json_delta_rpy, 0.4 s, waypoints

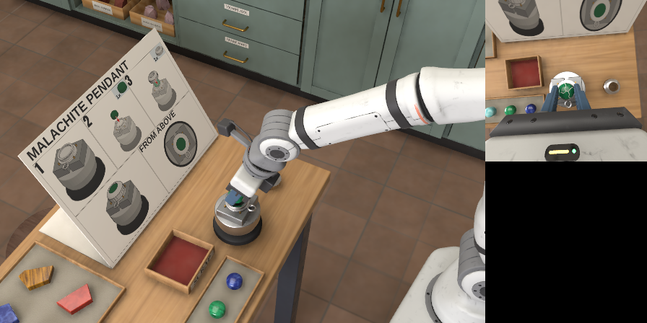R 529 143 120, 38 5 -92, 14 -99 0, 30. Camera 105 712 1039, 38 -53 -76, -81 -59 0

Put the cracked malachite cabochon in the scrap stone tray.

{"arm": {"position": {"x": 12.8, "y": 48.5, "z": -0.6}, "rotation": {"roll": 0.1, "pitch": -0.2, "yaw": 4.5}, "grip": 0.18}}
